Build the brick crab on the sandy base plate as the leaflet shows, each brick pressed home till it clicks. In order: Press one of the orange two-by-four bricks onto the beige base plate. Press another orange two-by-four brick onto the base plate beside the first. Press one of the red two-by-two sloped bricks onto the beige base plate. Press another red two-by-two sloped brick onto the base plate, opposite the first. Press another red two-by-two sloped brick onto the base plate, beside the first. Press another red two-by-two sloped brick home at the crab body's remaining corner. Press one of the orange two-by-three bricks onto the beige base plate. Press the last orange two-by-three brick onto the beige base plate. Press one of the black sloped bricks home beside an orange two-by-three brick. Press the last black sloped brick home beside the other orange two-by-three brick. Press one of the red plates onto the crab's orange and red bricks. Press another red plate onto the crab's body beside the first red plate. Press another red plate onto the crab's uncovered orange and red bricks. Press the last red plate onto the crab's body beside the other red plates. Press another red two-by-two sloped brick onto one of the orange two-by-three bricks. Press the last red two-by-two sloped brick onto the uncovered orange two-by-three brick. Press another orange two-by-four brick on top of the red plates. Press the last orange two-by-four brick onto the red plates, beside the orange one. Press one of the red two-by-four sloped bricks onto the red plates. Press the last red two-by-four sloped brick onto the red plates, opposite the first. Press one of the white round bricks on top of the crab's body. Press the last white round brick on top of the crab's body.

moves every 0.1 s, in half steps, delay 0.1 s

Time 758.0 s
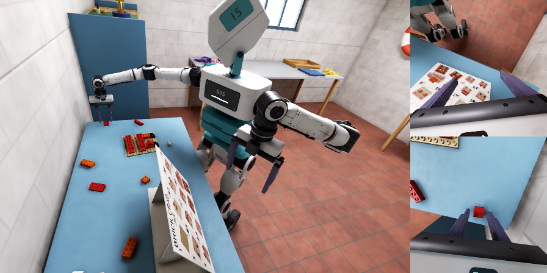C535 R356689530500600500408500460047e425606554 L547619365500600500576500435128e616578380

R500518500
R500508500500500500460
R500500500500500500460
R500500500500500500469
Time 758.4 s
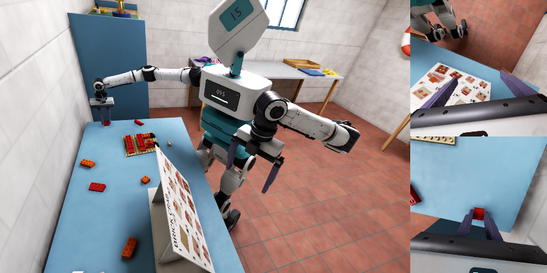C535 R356691530500600500408500460031e425607553 L547619365500600500576500435128e616578380

R500500500
R500496500
R500480500
R500458500
R504434500500498500500
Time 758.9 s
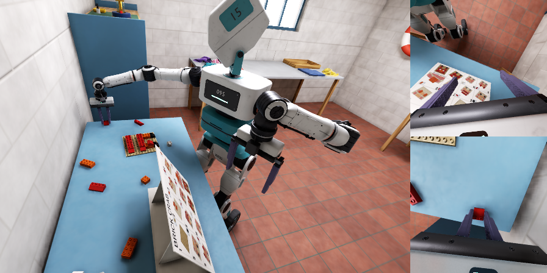C535 R356688530500600500408500460031e425605555 L547619365500600500576500435128e616578380

R512422495500494500500
R543438483500476500500
R578462471500456498500
R601482467500440498500
